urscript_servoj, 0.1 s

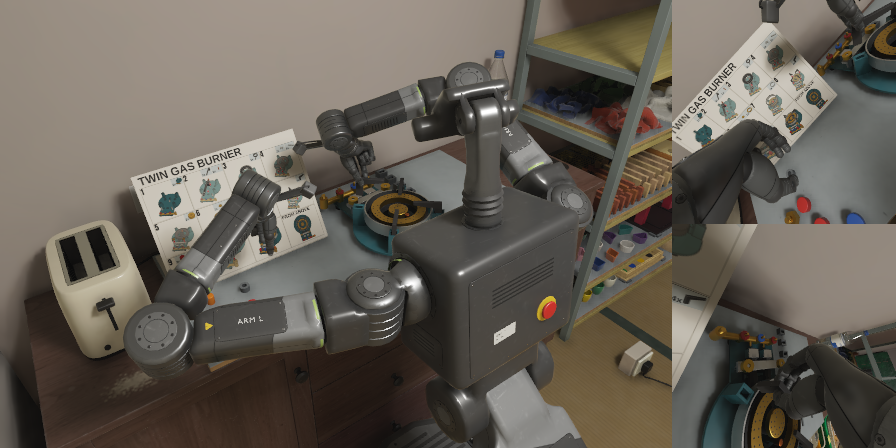R joints 130 5 -114 83 93 -102 101, 524 -66 169, -19 -25 -95, 78 -63 1, 5, tips 16 36 124, 24 57 125, 6 56 125, -10 42 56, -22 42 51. L joints 104 74 -71 132 81 -80 44, 421 252 168, 0 0 -100, -97 26 0, 34, tips 15 -23 124, 23 -71 126, 6 -71 126, -10 -40 66, -22 -39 60. Torso joints 186. Base. Camera -426 557 847, 71 -40 -59, -53 -85 -5
servoj([2.2752, 0.0806, -1.9903, 1.4476, 1.6222, -1.7860, 1.7582]) # right
rq_move(240) # right
set_thumb([0.016, 0.036, 0.124]) # right
set_index([0.024, 0.057, 0.125]) # right
set_middle([0.006, 0.056, 0.125]) # right
set_ring([-0.010, 0.042, 0.056]) # right
set_little([-0.022, 0.042, 0.051]) # right
servoj([1.8131, 1.2914, -1.2438, 2.2979, 1.4147, -1.3897, 0.7672]) # left
rq_move(166) # left
set_thumb([0.015, -0.023, 0.124]) # left
set_index([0.023, -0.071, 0.126]) # left
set_middle([0.006, -0.071, 0.126]) # left
set_ring([-0.010, -0.040, 0.066]) # left
set_little([-0.022, -0.039, 0.060]) # left
set_torso([0.186])
set_base([0.000, 0.000, 0.0000])

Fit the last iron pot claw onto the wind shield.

servoj([2.2413, 0.0426, -1.9940, 1.4316, 1.6366, -1.8046, 1.8177]) # right
rq_move(255) # right
set_thumb([0.017, 0.048, 0.119]) # right
set_index([0.023, 0.051, 0.123]) # right
set_middle([0.005, 0.049, 0.122]) # right
set_ring([-0.011, 0.042, 0.056]) # right
set_little([-0.021, 0.042, 0.051]) # right
servoj([1.8139, 1.2875, -1.2439, 2.2979, 1.4138, -1.3917, 0.7703]) # left
set_thumb([0.015, -0.022, 0.124]) # left
set_little([-0.021, -0.039, 0.060]) # left
